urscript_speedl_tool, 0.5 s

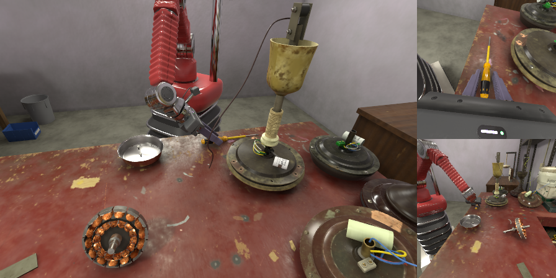R 49 461 676, 69 70 21, 31 -2 -95, 36. Camera 479, 2 57 82, 100 -4 0

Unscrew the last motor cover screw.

speedl(in_tool([0.066, 0.017, -0.071, -0.03, -0.11, -0.13]), a=5)
rq_move(255)
